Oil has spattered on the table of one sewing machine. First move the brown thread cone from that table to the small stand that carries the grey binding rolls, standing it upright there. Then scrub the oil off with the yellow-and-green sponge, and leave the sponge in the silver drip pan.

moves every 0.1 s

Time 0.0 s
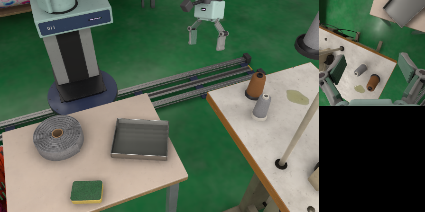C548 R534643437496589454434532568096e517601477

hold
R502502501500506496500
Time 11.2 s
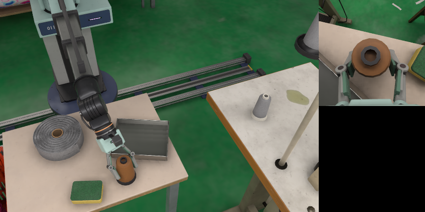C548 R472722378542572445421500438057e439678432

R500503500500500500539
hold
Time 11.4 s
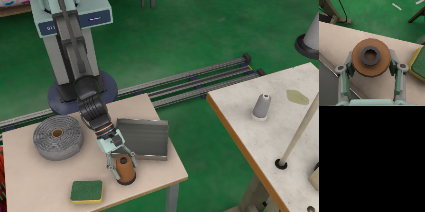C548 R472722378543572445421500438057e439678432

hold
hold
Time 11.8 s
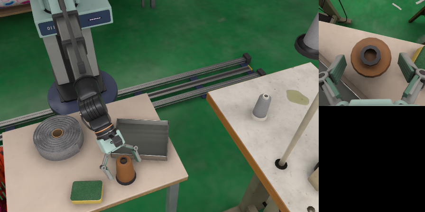C548 R472723378542572445421500438096e439679432

R499498501
R494490508501500501500
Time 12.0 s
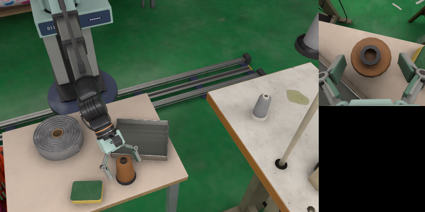C548 R472723378542572445421500438096e439679432

R487479517
R479466527
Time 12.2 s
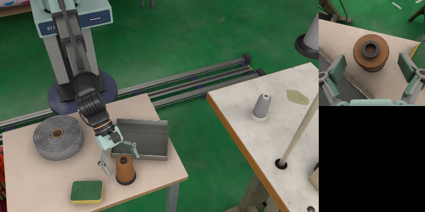C548 R469719381542573446421500438096e437677434

R471458530500498500500
R465464520500491500500
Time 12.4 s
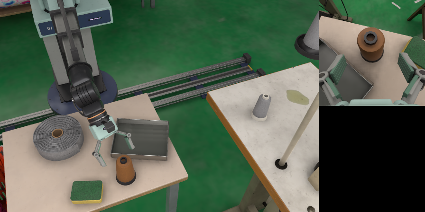C548 R465712386542573446422500438096e434671439

R461475504500484500500
R462490487501478501500
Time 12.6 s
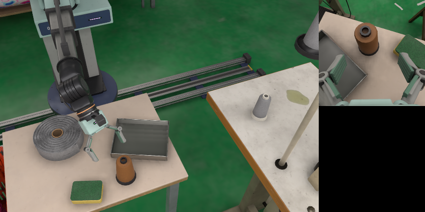C548 R458709386547573451428499431096e427667439

R463499476501475501500
R465504472501473501500
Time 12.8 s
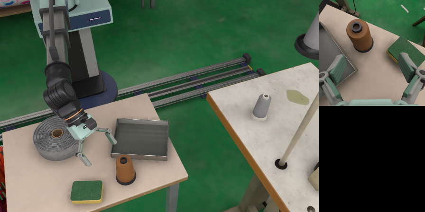C548 R453709382553574458438499421096e419666433

R465507470501473500500
R465507470500473500500
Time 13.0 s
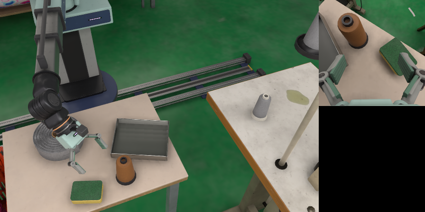C548 R447710377558574467451500413096e412666423

R465507470500474500500
R466507470500474501500
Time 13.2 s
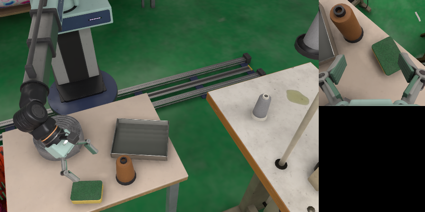C548 R443711374562574473461500408096e405667414

R468507472501476501500
R473506477501480501500
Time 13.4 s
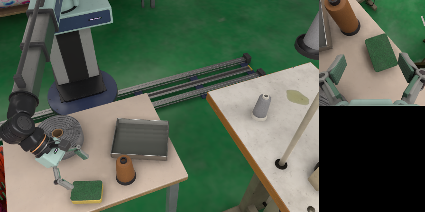C548 R437712368565575484477500403096e399668404

R479505483501485501500
R487502490
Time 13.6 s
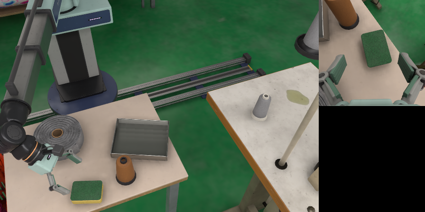C548 R433713365565575490485500401096e395669397

R494501495500495500500
R498500498500498500500
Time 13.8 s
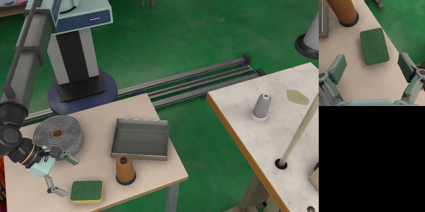C548 R432713364566575492487500401096e394669394

hold
hold
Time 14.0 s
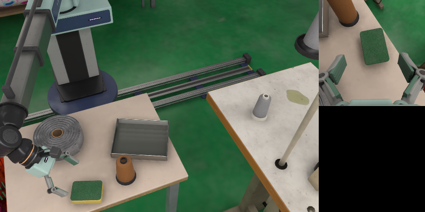C548 R432713364566575492488500401096e393669394

R501502500500500500497
R506511498
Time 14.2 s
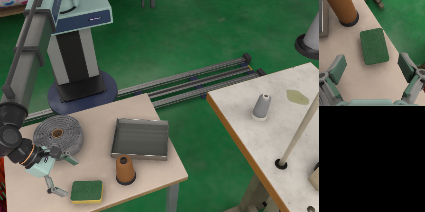C548 R432713364566575492488500401095e394669394

R512522497500500500494
R518532495
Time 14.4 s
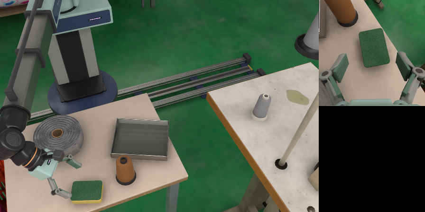C548 R434717364566575492488500401090e395671393

R521537495
R520535495
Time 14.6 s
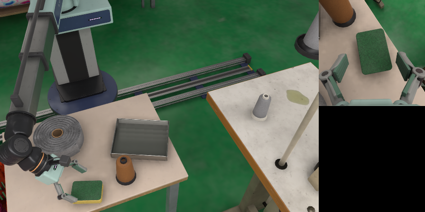C548 R438723363566575492488500401090e398676393

R517530496500500500460
R511519497500500500460
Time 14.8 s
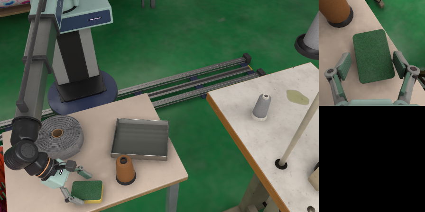C548 R441728362566575492488500401069e400681392

R506509498500500500460
R502502499500500500490
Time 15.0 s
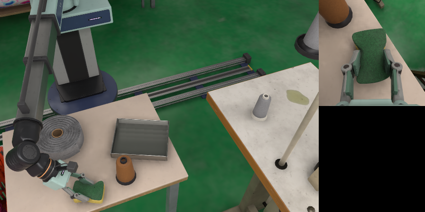C548 R441728362566575492488500401043e401683391

R502503500500500500492
R501502500
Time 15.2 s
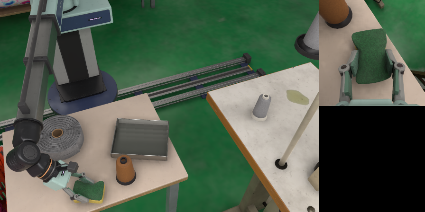C548 R441728362566575492488500401049e401683391

hold
hold
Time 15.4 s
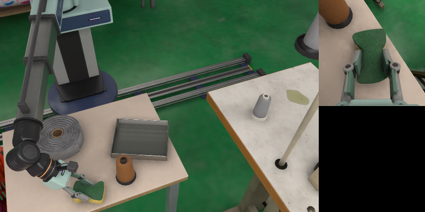C548 R441728362566575492488500401038e401682391

hold
hold
